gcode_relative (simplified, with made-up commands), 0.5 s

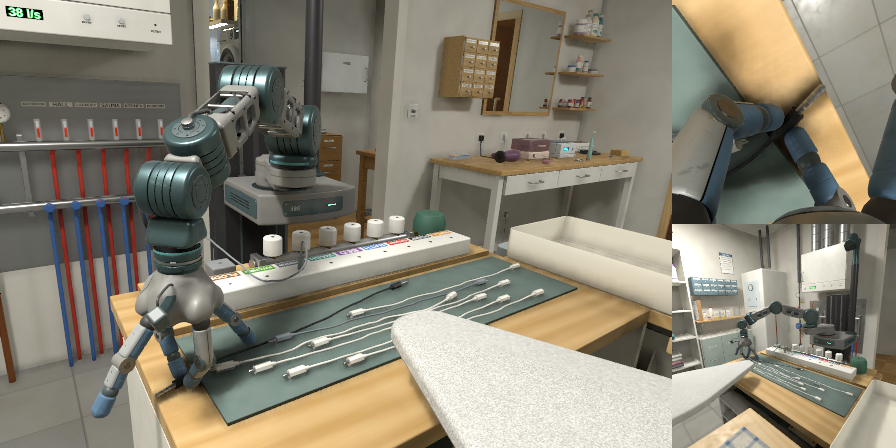R 590 -409 797, 0 0 -100, -96 -29 0, 9, tips 0 -13 157, 112 0 147, 0 14 157, -113 0 147. Base. Camera 1155 -541 1180, -80 53 -28, 54 84 4

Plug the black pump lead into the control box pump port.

G91 G1 X0.5 Y-0.4 Z9.9 A0.0 B0.0 C0.0 S0.0
M100 (ring) -3.3 0.0 -1.9
